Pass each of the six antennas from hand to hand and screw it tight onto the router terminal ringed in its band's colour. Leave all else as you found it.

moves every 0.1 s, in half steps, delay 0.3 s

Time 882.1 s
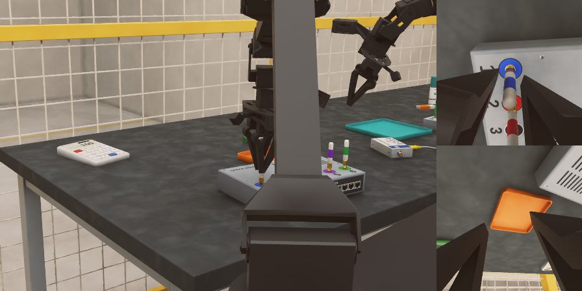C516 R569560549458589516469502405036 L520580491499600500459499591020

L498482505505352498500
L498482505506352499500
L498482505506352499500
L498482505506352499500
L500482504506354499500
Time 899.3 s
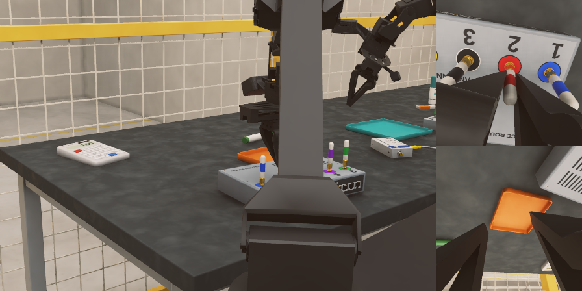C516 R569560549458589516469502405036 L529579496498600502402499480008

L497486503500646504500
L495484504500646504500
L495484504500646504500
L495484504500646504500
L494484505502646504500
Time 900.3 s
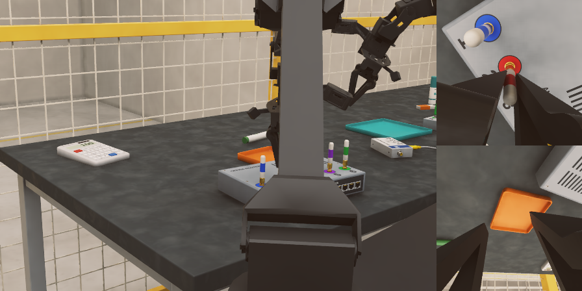C516 R569560549458589516469502405036 L529579496498600501543500590008

L497484508507384497500
L499484507507358497500
L499484507507354497500
L499482507507352497500
L498482505506354495500
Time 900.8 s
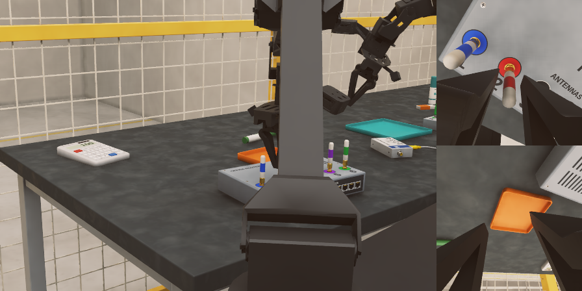C516 R569560549458589516469502405036 L529579496498600501530499595020

L498484505506352495500
L498484505506352495500
L498484505507352497500
L498484505507352497500
L498484505507354497500
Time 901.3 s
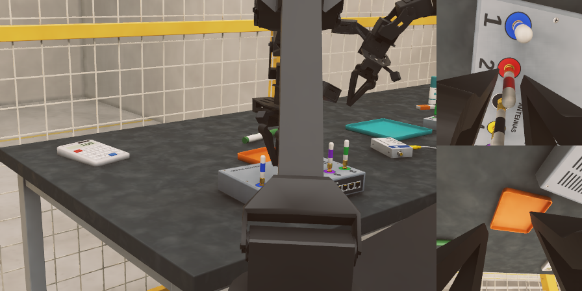C516 R569560549458589516469502405036 L529579496498600501437498577020

L500484504506354495500
L500484504506354495500
L500484504506352495500
L500482504507352497500
L500482504507352497500
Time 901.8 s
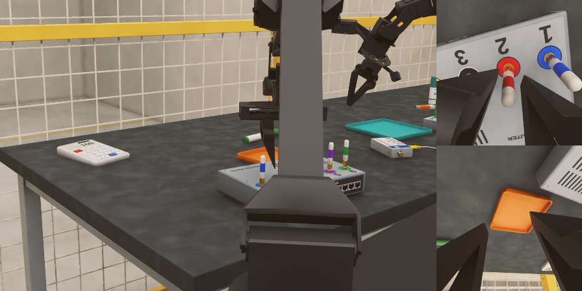C516 R569560549458589516469502405036 L529580496498600502403499478020

L498482505507354497500
L500482504507354497500
L500482504506354495500
L500482504506352495500
L501482506506354495500
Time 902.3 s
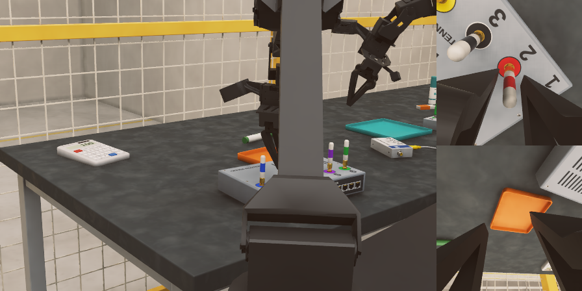C516 R569560549458589516469502405036 L529580496498600502488501401020

L501482506507354497500
L501482506507360497500
L501482506505402498500
L501482506505450498500
hold
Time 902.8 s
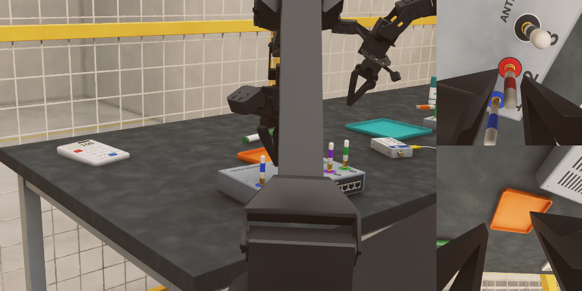C516 R569560549458589516469502405036 L529580496498600502576502436020

L501482506504496500500
hold
hold
L502482504503550501481
L502482504501600502500
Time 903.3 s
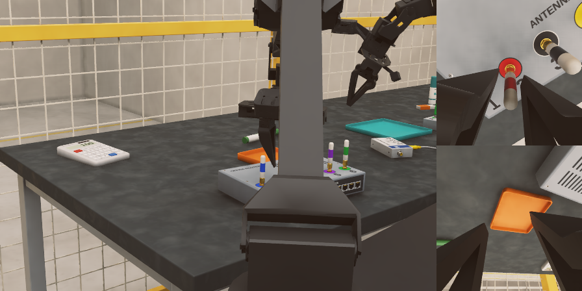C516 R569560549458589516469502405036 L529580496498600502593502463020

L502482504499638503500
L500482504499644503500
L500484504499646503500
L499484503501646502500
L499484503501648502500
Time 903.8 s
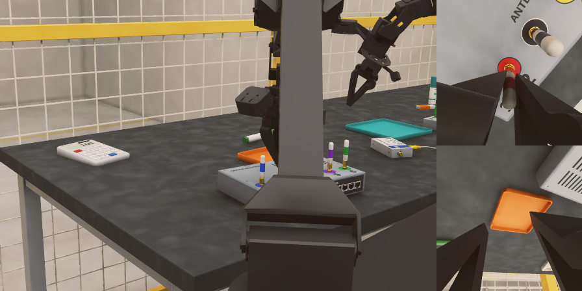C516 R569560549458589516469502405036 L529580496498600501549502413008

L499482503501648502500
L499482503501646502500
L499482503501646502500
L499482503501646502500
L499482503501646502500
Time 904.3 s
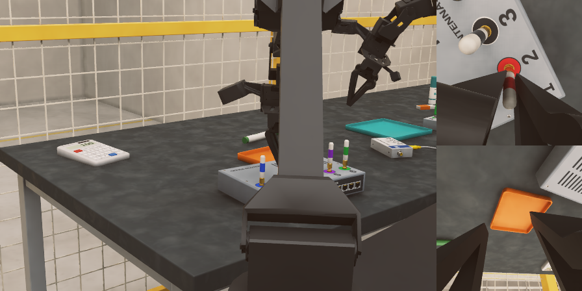C516 R569560549458589516469502405036 L529580496498600501453500412008

L499482503501646502500
L499482503501646502500
L499482503501646502500
L499482503499646503500
L499482503499646503500
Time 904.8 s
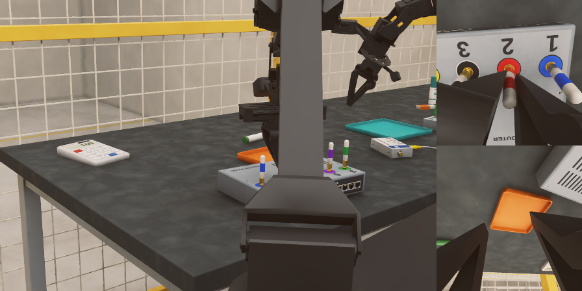C516 R569560549458589516469502405036 L529580496498600501401498513008

L499482503499646503500
L499482503501646502500
L499482503501648502500
L499482503501648502500
L499482503499648503500
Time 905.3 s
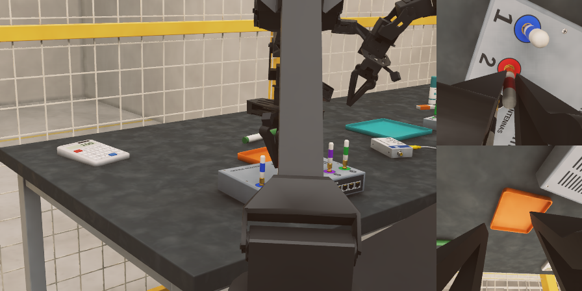C516 R569560549458589516469502405036 L529580496498600501457498590008

L499482503499646503500
L499482503501630502511
L499482503503548501500
L499482503504454498500
L497482503505384498500
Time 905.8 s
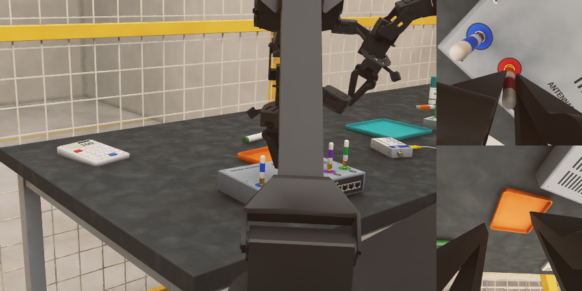C516 R569560549458589516469502405036 L529580496498600501569501573016

L497480503505358498500
L497482503505352498500
L497482503505352498500
L498480505507352497500
L498480505507354497500
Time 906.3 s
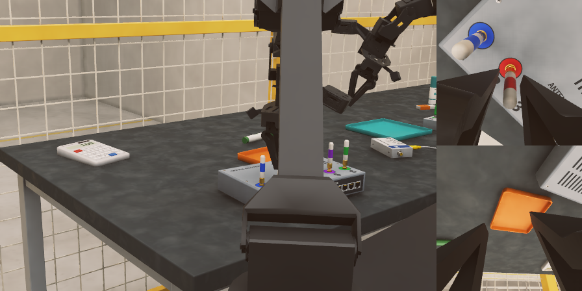C516 R569560549458589516469502405036 L529580496498600500509500600019

L498480505507352497500
L500480504507352497500
L500480504507352497500
L500480504507352497500
L500480504507352497500
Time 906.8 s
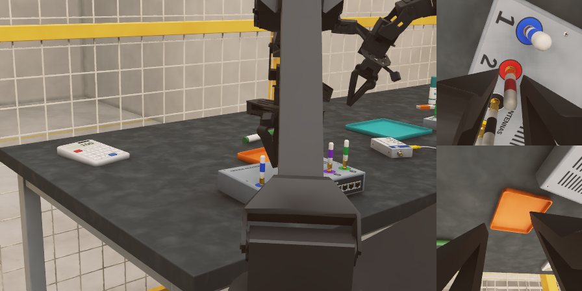C516 R569560549458589516469502405036 L529580496498600500421498562019

L500480504507352497500
L498478505508352498500
L499478507508354498500
L499478507508354498500
L499478507508354498500
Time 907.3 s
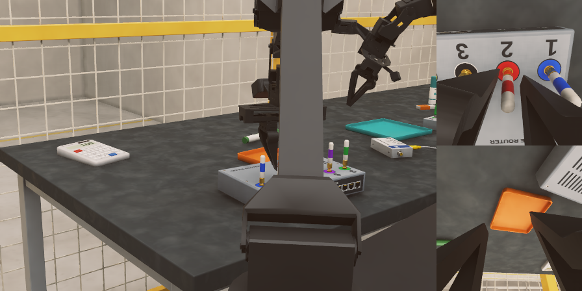C516 R569560549458589516469502405036 L529580495498600500415499447019

L499478507508352498500
L499478507508352498500
L499478507508354498500
L501478506508354498500
L501478506508354498500
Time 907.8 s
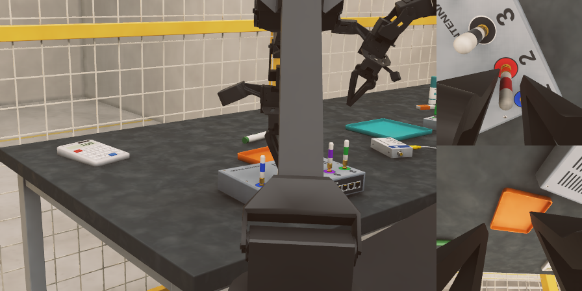C516 R569560549458589516469502405036 L529580495498600500510500401019

L501478506508362498500
L501478506508402498500
hold
L501478506506484499500
hold
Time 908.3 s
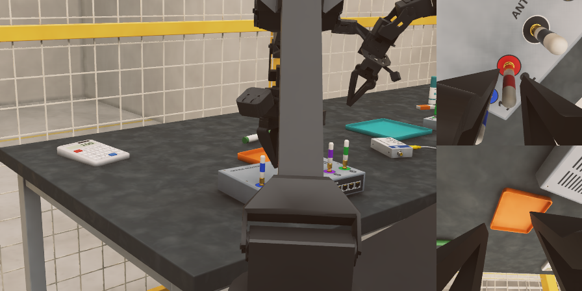C516 R569560549458589516469502405036 L529580495498600500590502457019

L501478506506506499481
L502478508506548499500
L502478510505598502500
L503478512505634502500
L503478512505646502500
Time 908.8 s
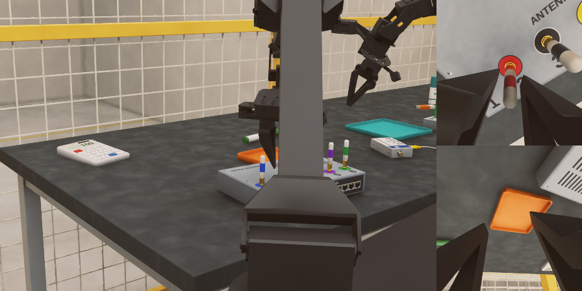C516 R569560549458589516469502405036 L529580495498600500592502461008

L502478510505648502500
L504478509503648503500
L504478509503646501500
L503476507503646501500
L505478506503646501500
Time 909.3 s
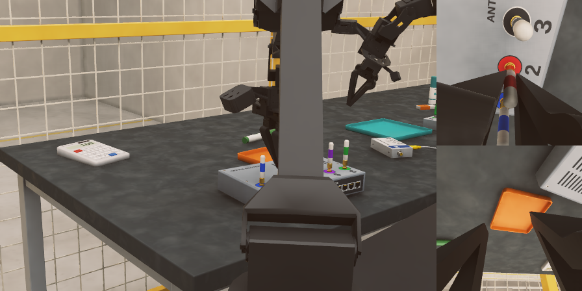C516 R569560549458589516469502405036 L528580496498600501507501400008

L505478506503648503500
L503478507503648503500
L502478505502648504500
L502478505502646504500
L501478506502646504500
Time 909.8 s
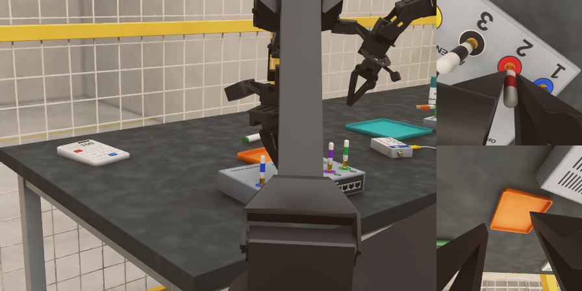C516 R569560549458589516469502405036 L529580496498600502420500440008

L500478504502646504500
L498478505502648504500
L498476505502646504500
L496476506502646504500
L496478506502646504500
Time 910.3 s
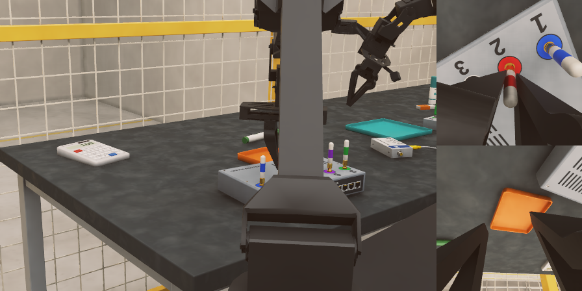C516 R569560549458589516469502405036 L529580496498600502416498554008

L494478507502646504500
L494478507502646504500
L495478509503646503500
L495478509503646503500
L495478509503630503511
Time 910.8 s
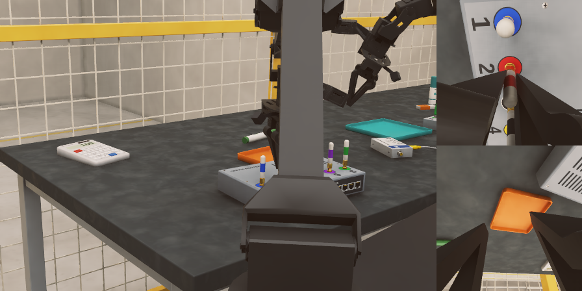C516 R569560549458589516469502405036 L530580496498600501500499600008

L495478509505548502500
L496478511508452498500
L498478510509382496500
L498478510509358496500
L497478508507354497500
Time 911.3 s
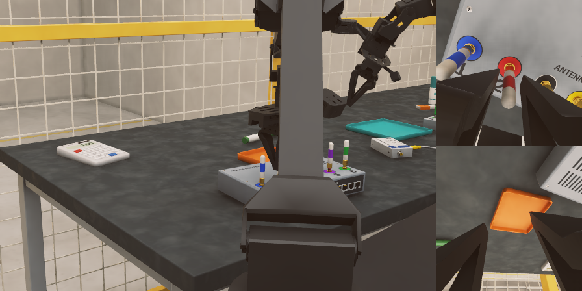C516 R569560549458589516469502405036 L529580496498600501567501574019

L497478508506352495500
L497478508506352495500
L497478508509352496500
L497478508509352496500
L498478510509352496500
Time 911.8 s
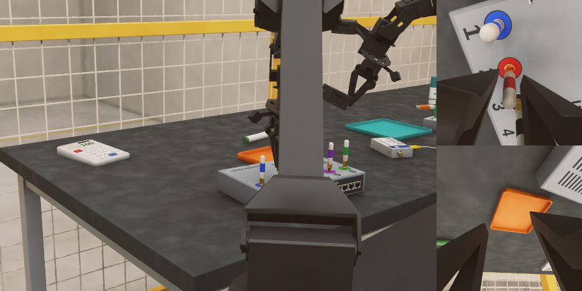C516 R569560549458589516469502405036 L529580496498600501476498597019

L499478507506354495500
L498478505506354495500
L498478505506352495500
L497478508507352497500
L496478506507352497500
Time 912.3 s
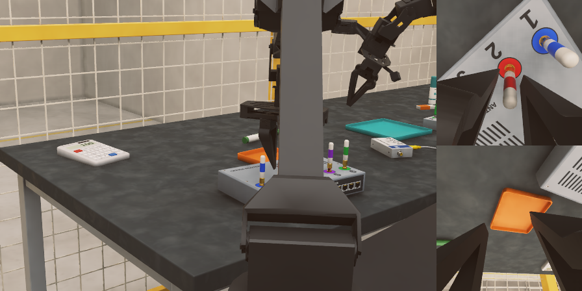C516 R569560549458589516469502405036 L529580496498600502402498522019

L496476506507352497500
L499478507507352497500
L499478507507354497500
L499478507509354496500
L499478507509354496500
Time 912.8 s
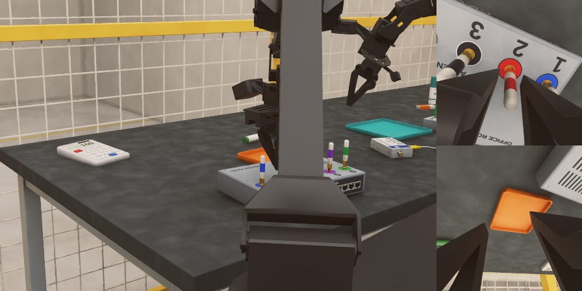C516 R569560549458589516469502405036 L529580496498600501437500422019

L499478507509352496500
L500476504506354495500
L498476505506354495500
L498476505507362497500
L499476507507402497500
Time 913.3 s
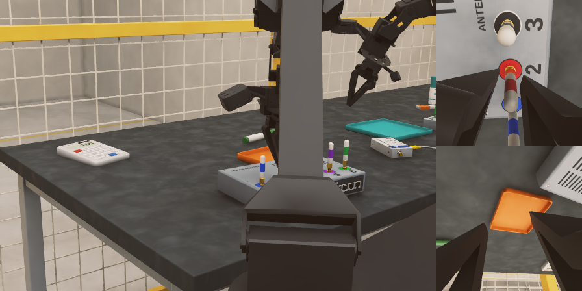C516 R569560549458589516469502405036 L529580496498600502551502414019

L499476507506448499500
hold
hold
L498476505503546501481
L499476503501594502500
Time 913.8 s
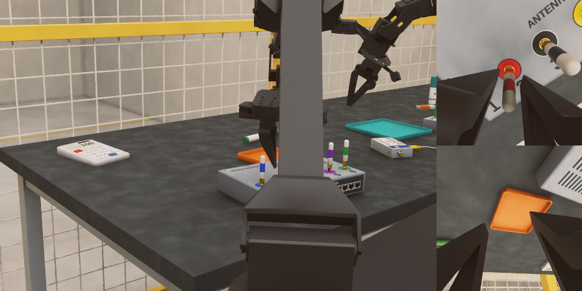C516 R569560549458589516469502405036 L529580496498600501593502463019

L499476503501630502500
L497476503501638502500
L499476503501638502500
L499476503501638502500
L500476504501638502500
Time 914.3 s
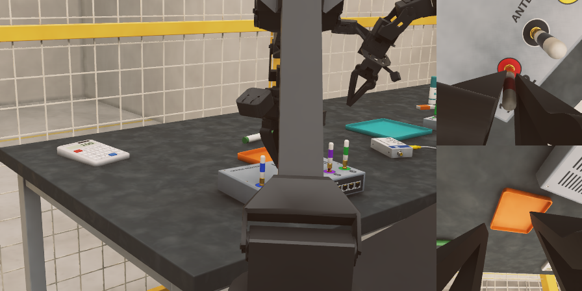C516 R569560549458589516469502405036 L529580496498600501561502421008

L500476504501640502500
L500476504501640502500
L500476504501638502500
L500476504501638502500
L498478505501638502500
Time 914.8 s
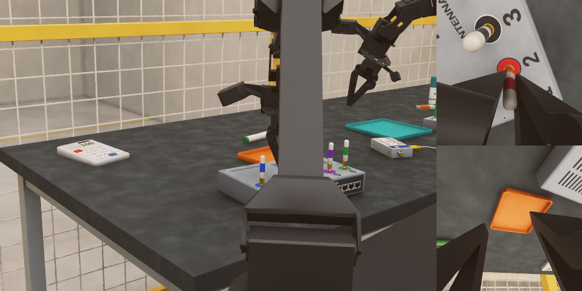C516 R569560549458589516469502405036 L529580496498600501452500412008

L497476503501640502500
L497476503501640502500
L497476503501638502500
L497476503501638502500
L497476503501638502500
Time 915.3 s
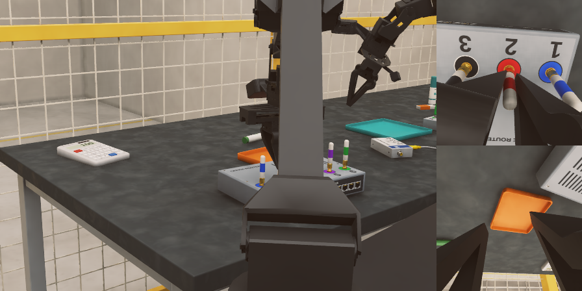C516 R569560549458589516469502405036 L529580496498600501400498498008

L497476503501640502500
L497476503501638502500
L497476503501638502500
L497476503501638502500
L497476503501638502500
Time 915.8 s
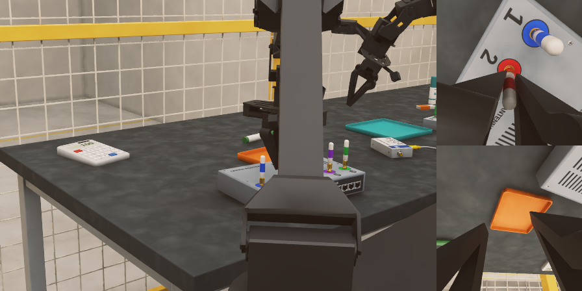C516 R569560549458589516469502405036 L529580496498600501440498580008

L498476505501638502500
L498476505501632502500
L498476505503594501500
L498476505503550501500
hold
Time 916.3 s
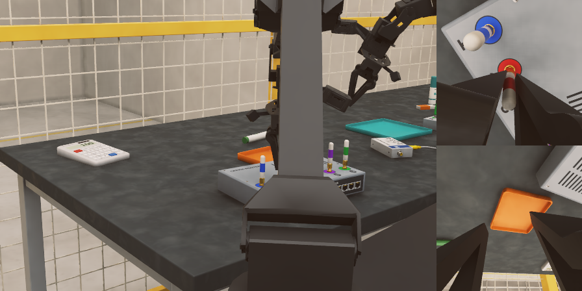C516 R569560549458589516469502405036 L529580496498600501547500588008

hold
L498476505504502500514
hold
hold
hold
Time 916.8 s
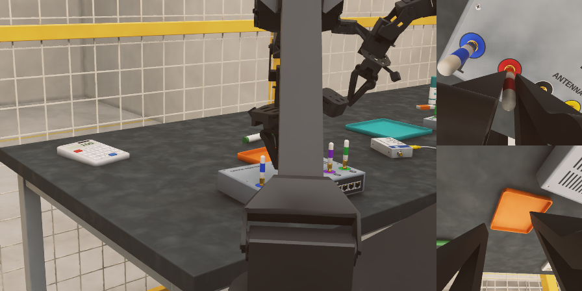C516 R569560549458589516469502405036 L529580496498600501564501577013

L499470507
L501440511508502498500
L500406515514496498505
L502386514516476497500
L505380511516448497500
L506398508514418496500
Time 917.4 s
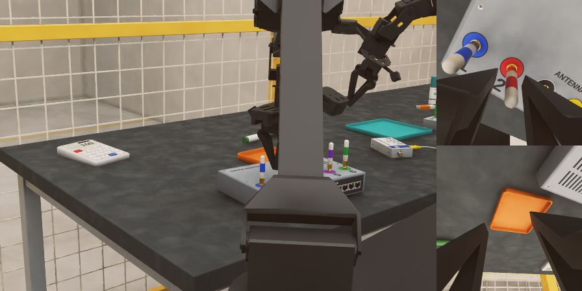C516 R569560549458589516469502405036 L529577496498600500564501577027

L508422507511398495509
L510436507511388495500
L510444507511386495500
L510448507511386495500
L510448507511386495500
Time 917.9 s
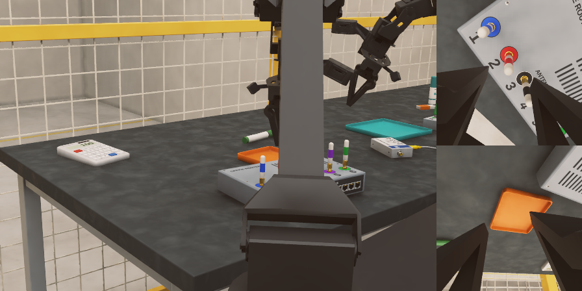C516 R569560549458589516469502405036 L530568496498600501503499600036

L510450508511384495500
L510452507511384495500
L510460507509384496500
L511468506506386495500
L511470506506386495500
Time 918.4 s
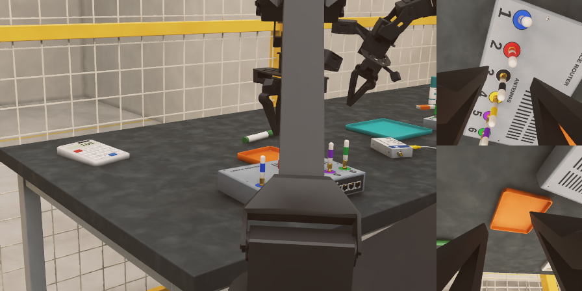C516 R569560549458589516469502405036 L531565496498600502431497572036

L512474508506384495500
L512478508505380496500
L513482509505376496500
L514486511506372495500
L515490513507368497500
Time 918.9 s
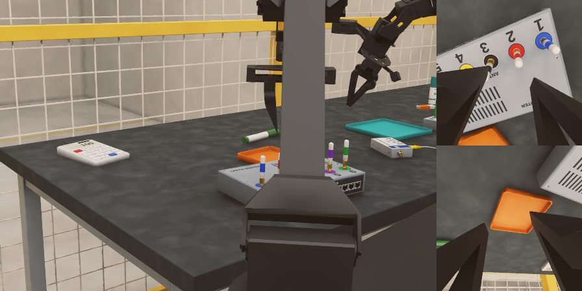C516 R569560549458589516469502405036 L532563496498600502400499493036

L514494516507364497500
L515496517507364497500
L513496518507364497500
L513496518506364495500
L513498518506362495500
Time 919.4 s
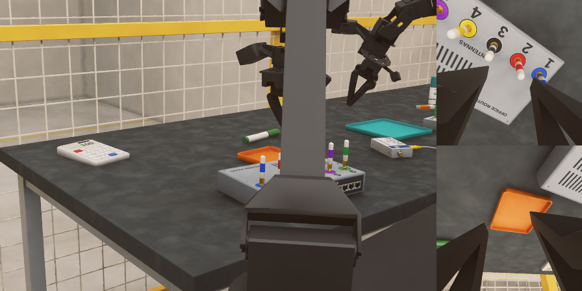C516 R569560549458589516469502405036 L534565498498600502452501412036

L512498517506362495500
L514498516506364495500
L516498515506368495500
L516496515505388498500
L513492514505414498500
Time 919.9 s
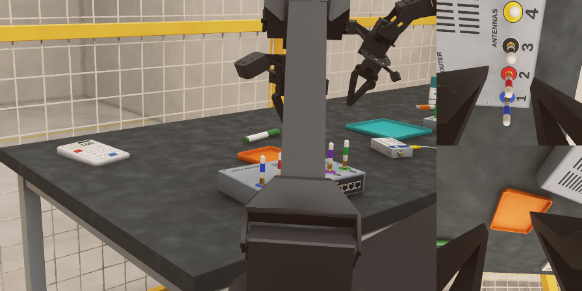C516 R569560549458589516469502405036 L536568501498600502560503420036

L509488509504450498500
L505486506504476498500
hold
hold
L504478505508500498486
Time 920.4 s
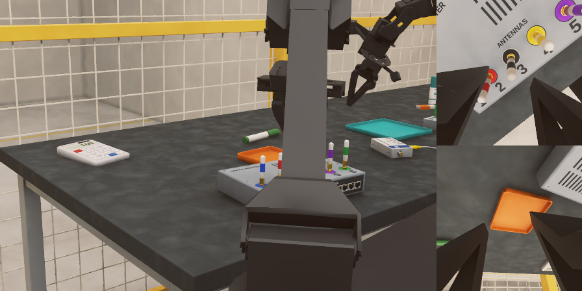C516 R569560549458589516469502405036 L537569502498600501591502458036

L504480505510500498500
L504508500507500497500
L506528499505500498500
L506526499
L504516500
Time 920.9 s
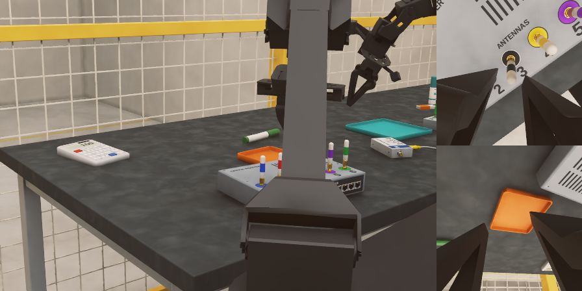C516 R569560549458589516469502405036 L537573502498600501591502458022

L505500502
hold
hold
hold
L506472508504550500479
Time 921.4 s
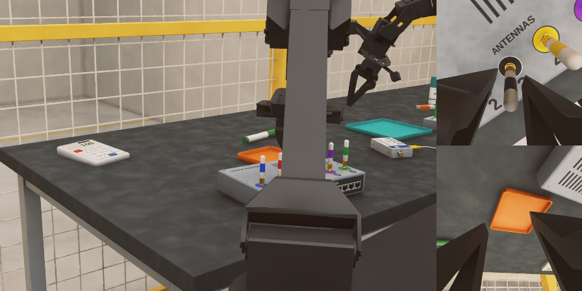C516 R569560549458589516469502405036 L537581501499600501591502458022

L505472511505600502500
L505472511505638502500
L505472511505646502500
L507472510505648502500
L507472510505648502500
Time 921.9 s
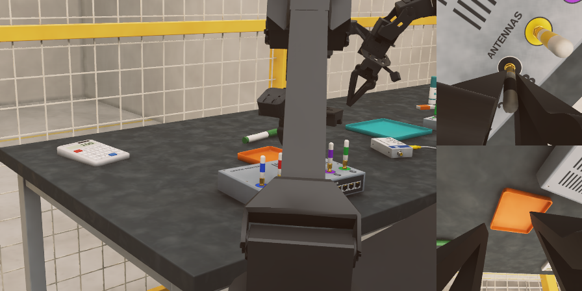C516 R569560549458589516469502405036 L537581501498600501554502416008

L508472507505648502500
L508472507503648503500
L508472507503648503500
L507472506503648503500
L508472507503648503500
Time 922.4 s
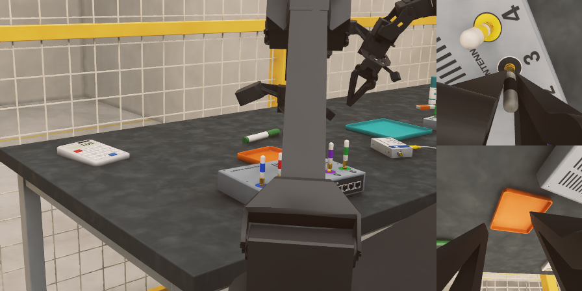C516 R569560549458589516469502405036 L537581501498600502449501414008

L508470507503648503500
L506470508503648503500
L505470506503648503500
L505470506503646503500
L503470507503646503500
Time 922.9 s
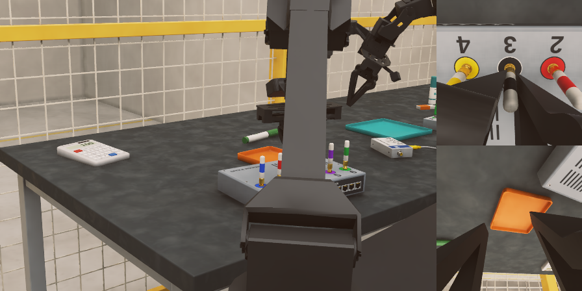C516 R569560549458589516469502405036 L537581501499600502400498507008

L503470507503646503500
L502470508503648503500
L500470509503648503500
L500470509503646503500
L500470509505646502500
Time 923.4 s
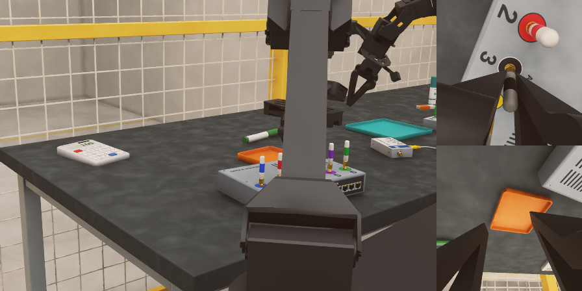C516 R569560549458589516469502405036 L538581501499600501462498593008

L499470512505646502500
L499470512505646502500
L499470512505630502512
L500470513508548498500
L500472513508454498500
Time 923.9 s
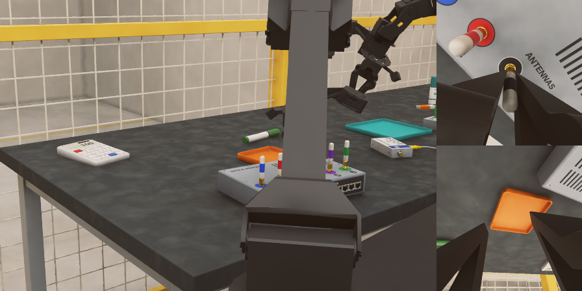C516 R569560549458589516469502405036 L538581500498600500557501582008

L499472512509384496500
L499474512509358496500
L498476510508352494500
L500476509508352494500
L498476510508352494500
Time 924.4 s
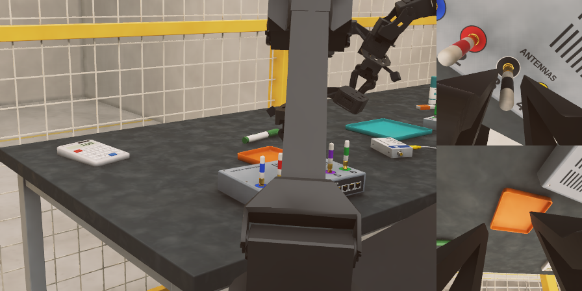C516 R569560549458589516469502405036 L538580501499600501525499597020

L499476507506352495500
L499476507506352495500
L499476507506352495500
L499476507506354495500
L499474507506354495500
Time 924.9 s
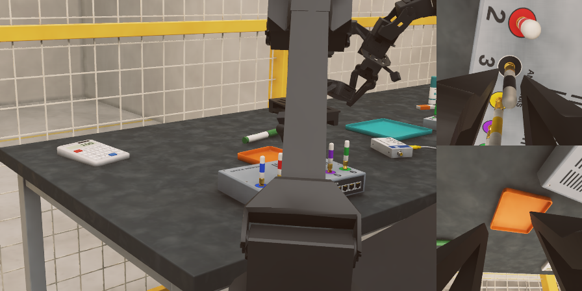C516 R569560549458589516469502405036 L538580501499600502432498573020

L499474507506354495500
L499474507506352495500
L499474507506352495500
L499474507506352495500
L499474507506352495500
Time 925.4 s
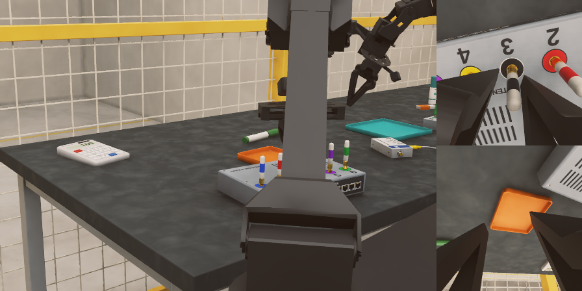C516 R569560549458589516469502405036 L538580501499600501408499462020

L499474507508352494500
L500474509508352494500
L500474509506354495500
L499474507506354495500
L499474507506352495500
